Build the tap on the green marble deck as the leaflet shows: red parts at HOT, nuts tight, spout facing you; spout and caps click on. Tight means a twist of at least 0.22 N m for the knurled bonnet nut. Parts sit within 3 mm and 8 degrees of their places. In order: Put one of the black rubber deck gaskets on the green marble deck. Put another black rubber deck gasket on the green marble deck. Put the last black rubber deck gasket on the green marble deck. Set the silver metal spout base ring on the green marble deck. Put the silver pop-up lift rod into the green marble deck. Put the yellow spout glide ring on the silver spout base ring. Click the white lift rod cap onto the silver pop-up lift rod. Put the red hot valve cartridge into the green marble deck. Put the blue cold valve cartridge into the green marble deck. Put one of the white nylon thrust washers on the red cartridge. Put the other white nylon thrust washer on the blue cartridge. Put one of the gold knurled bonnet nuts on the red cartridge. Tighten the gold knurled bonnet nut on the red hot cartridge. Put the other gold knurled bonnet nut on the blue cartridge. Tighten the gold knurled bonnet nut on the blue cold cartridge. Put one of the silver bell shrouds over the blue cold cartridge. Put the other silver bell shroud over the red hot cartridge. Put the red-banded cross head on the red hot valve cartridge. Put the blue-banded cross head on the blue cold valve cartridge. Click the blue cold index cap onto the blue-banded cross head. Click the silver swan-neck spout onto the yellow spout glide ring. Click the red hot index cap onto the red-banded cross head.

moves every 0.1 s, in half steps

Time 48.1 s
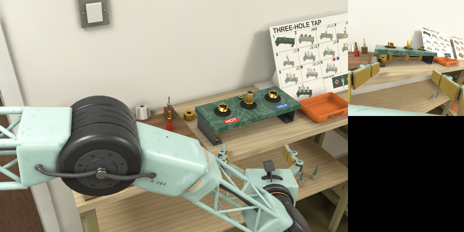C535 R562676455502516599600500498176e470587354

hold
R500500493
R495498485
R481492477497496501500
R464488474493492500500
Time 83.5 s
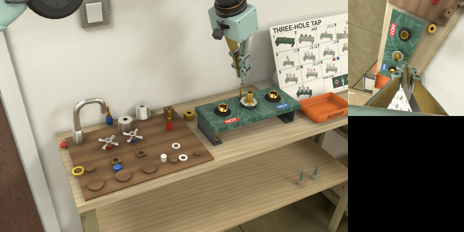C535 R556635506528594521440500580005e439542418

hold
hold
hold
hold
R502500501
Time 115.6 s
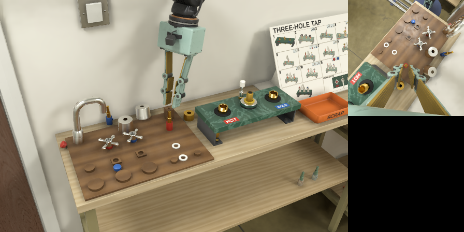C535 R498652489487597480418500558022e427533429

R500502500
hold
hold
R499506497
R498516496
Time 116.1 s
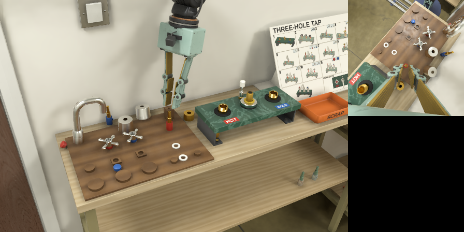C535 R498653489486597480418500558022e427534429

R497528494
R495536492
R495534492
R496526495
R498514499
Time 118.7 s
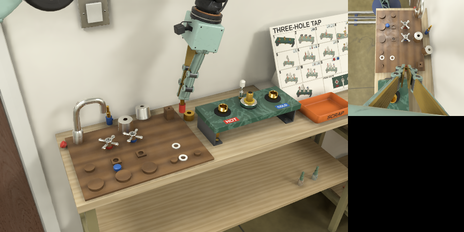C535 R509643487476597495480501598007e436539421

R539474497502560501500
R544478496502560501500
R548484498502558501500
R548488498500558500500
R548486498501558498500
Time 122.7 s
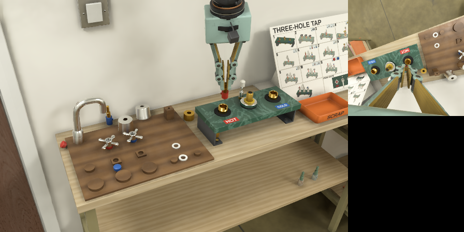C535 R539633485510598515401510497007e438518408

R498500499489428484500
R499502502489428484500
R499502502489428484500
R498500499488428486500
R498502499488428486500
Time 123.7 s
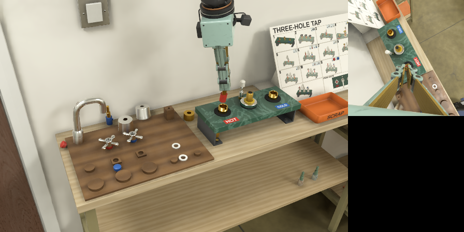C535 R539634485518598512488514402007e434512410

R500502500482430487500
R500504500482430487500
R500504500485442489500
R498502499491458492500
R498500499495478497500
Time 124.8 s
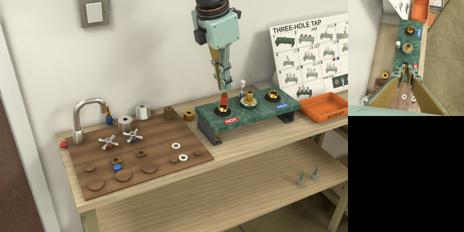C535 R539635485522597510541500409007e432510411

R500512500
R500514500500498500500
R500512500
R500510500
R500506500
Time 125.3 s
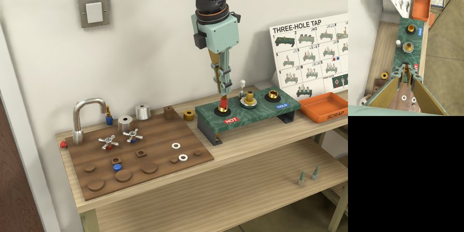C535 R539639486522597510542500409007e432512412

hold
hold
R500508500
R500516500
R500518500
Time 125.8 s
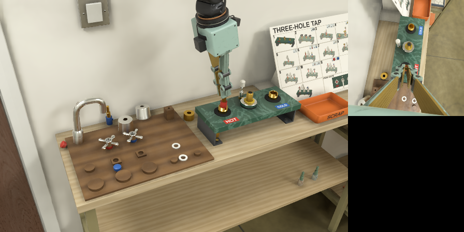C535 R539641486522597510542500409007e433513412

R500512500
R500510500
R500512500
R500508500
R500504500
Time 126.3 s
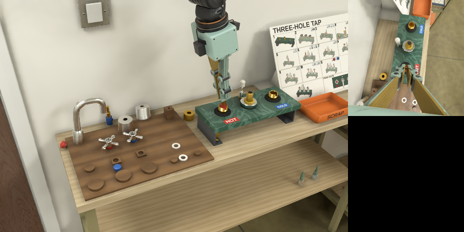C535 R539644486522597510542500409007e433514412

hold
hold
R500502500500500500511
hold
hold
hold
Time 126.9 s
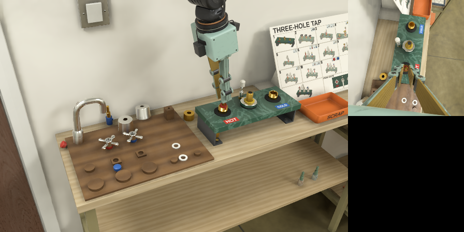C535 R539644486522597510542500409018e433514412

R498496499
R498490499
R494474499500502500500
R489458498499504502500
R478448498498508503500
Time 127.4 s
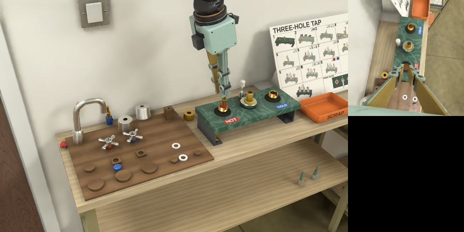C535 R537637485522597510540500408018e432510412

R461454500497518505500
R441466502497530510500
R421482505495542513500
R411494506495548516500
R404500506496550519500
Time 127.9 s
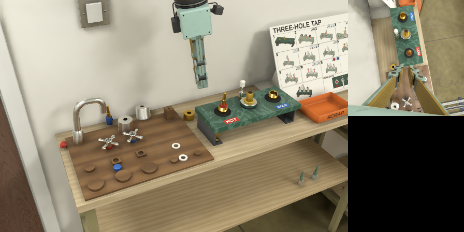C535 R518631486515599502507501400018e423500415

R403500503498552520500
R403502503500552521500
R400502504502552520500
R404500506502552520500
R404500506505550519500
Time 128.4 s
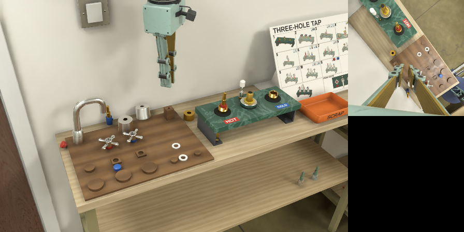C535 R492631487501600501460501409018e415491417

R403502508507550520500
R402498505508552518500
R404500506510552518500
R402500505511552516500
R405500504512550514500
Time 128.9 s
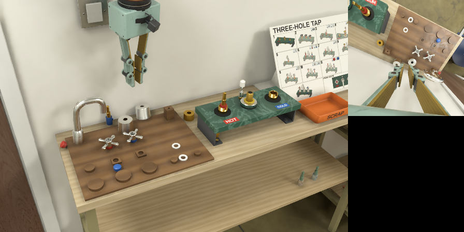C535 R466631489493599512422502438018e406477414

R405502507512550514500
R408506506513548513500
R423520506513540510500
R442540501509530508500
R464564502506520506500
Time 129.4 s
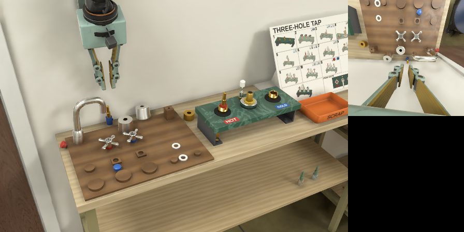C535 R446637490493597525404501470018e397467411

R482580503504510505500
R492578505
R497566505
R499546506
R500528504
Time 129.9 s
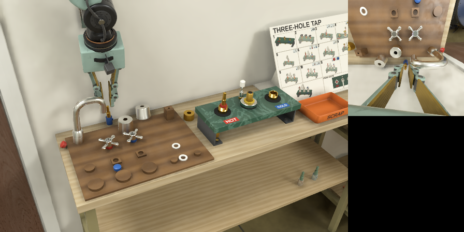C535 R444654491492596526404500473018e402478418

R500512504
hold
hold
hold
hold
R500508500
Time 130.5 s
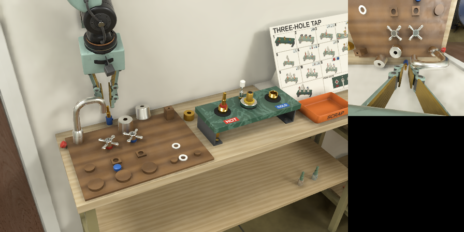C535 R444655492493596527404500473018e403479418

R498516503
R498526508
R499532509
R499530509
R499522506
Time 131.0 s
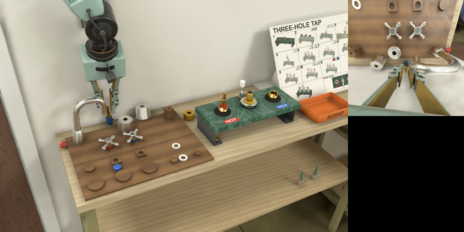C535 R444662494492596526404500473018e404484422

R496514502
R499508502
hold
hold
R500500500500500500482
hold
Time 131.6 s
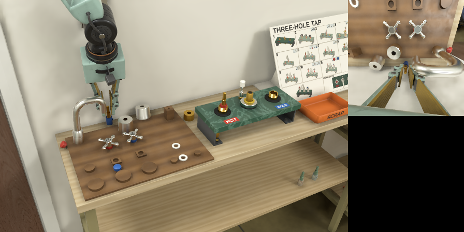C535 R444664494492596527404500473018e405485423

hold
hold
hold
hold
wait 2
R501492498
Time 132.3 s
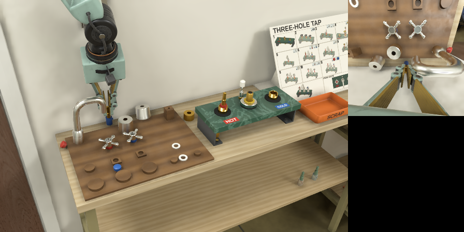C535 R444664494492596527404500473007e405485423

R503484495
R507468492
R511456490
R514440488499504502500
R519428488499510502500
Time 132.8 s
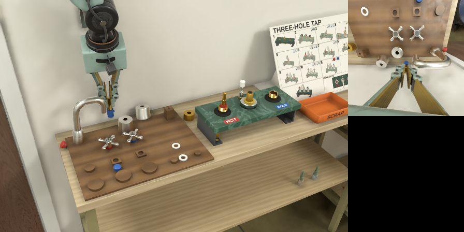C535 R446654492493596527403500474007e403478418

R526422487497518501500
R535422488498524499500
R549432487500530500500
R563448484500536500500
R579468479500540500500
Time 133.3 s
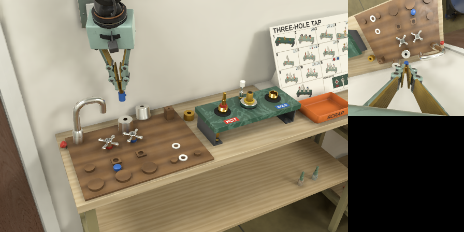C535 R459635487500596528400499502007e400468409

R589482478498542499500
R598492476498544499500
R600500475499544497500
R595508477500546496500
R584518480500548496500
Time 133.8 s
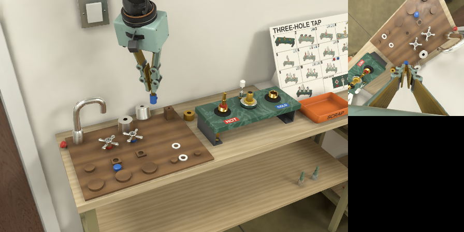C535 R485634481509596525409498542007e409472404

R567532484500548496500
R554542487499548495500
R538552490499548495500
R527558493499546495500
R519560495499544495500
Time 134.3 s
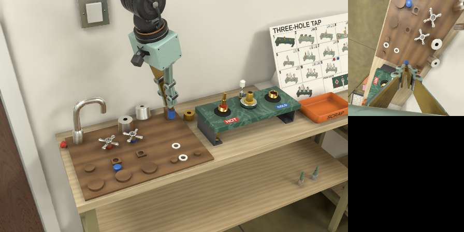C535 R497647478520596518436499577007e415481408

R515562497500542496500
R511560497499536497500
R508554498499528497500
R503538499499516497500
R499522502499508497500
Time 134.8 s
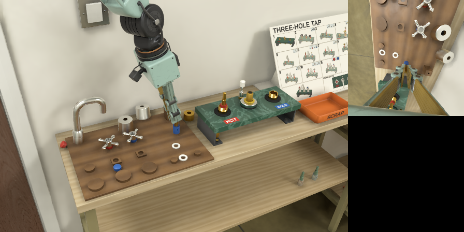C535 R499659477525596512457500590007e418492414

R497508501
R500504500500500500500
hold
hold
hold
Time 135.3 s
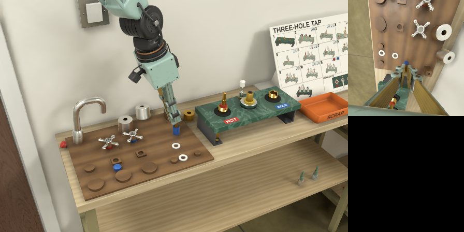C535 R499661477525596511458500591007e418492415

R500502500499500502500
R502504501498500503500
R503506502497500505500
R503506502
R502504501500500504513
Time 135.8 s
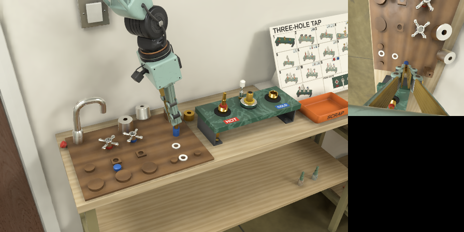C535 R500662478522597509458500591007e419495416

hold
R500500500500500500500
hold
hold
R500500500502500497500
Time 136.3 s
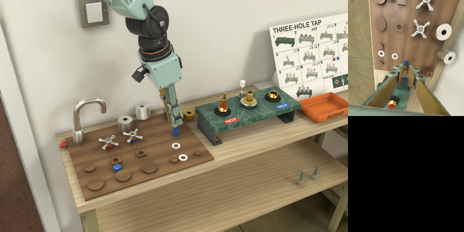C535 R500662478521597510458500591020e419495416

R500500500505500491500
R500500500506500485500
R501500498507500481500
R501500498506500482500
R498500499506500485500
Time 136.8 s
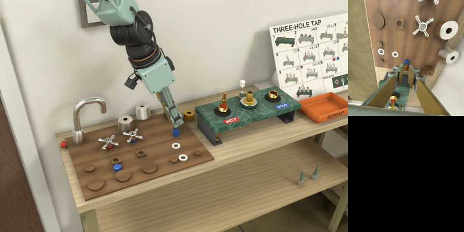C535 R500662477534593515458500591020e417491416

R497498501506500490500
R497498501504500493500
R500500500501500494500
R500502500501500494500
R500500500502500492500
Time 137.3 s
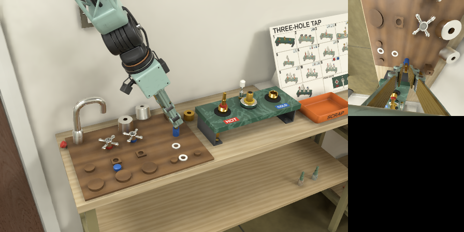C535 R500662477540590518458500591020e415490416

R500498500504500493500
R500500500504500493500
R500500500501500494500
R500500500501502494500
R498500499502502492500
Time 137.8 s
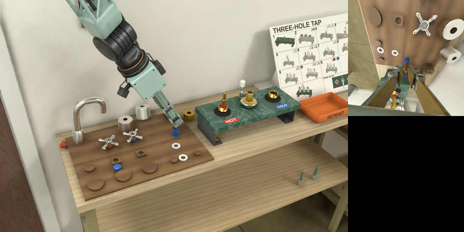C535 R499662477546587521458500591020e414489416

R498500499502500492500
R500500500503500490500
R500500500506500490500
R499500502506500490500
R501500503504500489500
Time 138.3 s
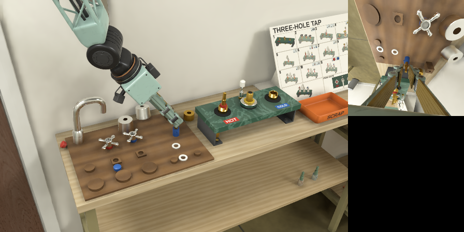C535 R499662477553581524458500591020e413489418

R500500500504500489500
R498500499505500491500
R500498500503500495500
hold
hold
hold
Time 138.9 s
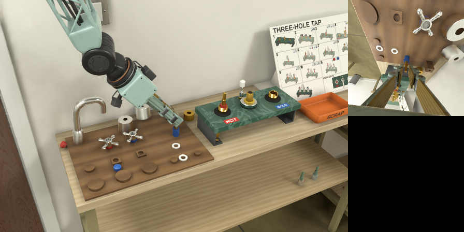C535 R499662477557578526458500591020e413490419

R500500500500500500480
hold
hold
hold
hold
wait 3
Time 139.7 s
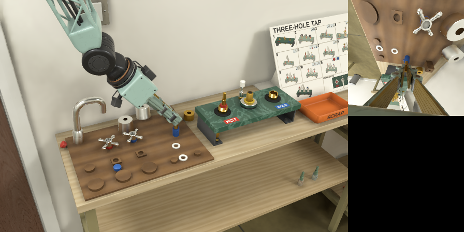C535 R499662477557578526458500591007e413490419

R500492500
R500482500499500497500
R504462500495500492500
R509446501492502490500
R516426500487504487500
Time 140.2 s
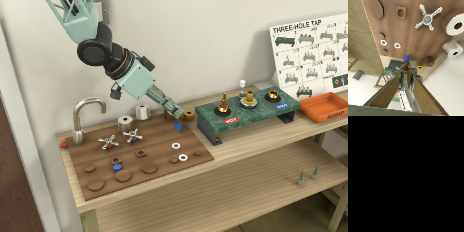C535 R501653477561576524458505591007e410486418

R522414502483506485500
R524410503482508487500
R528414503482510487500
R537420508483510490500
R548430512485510494500
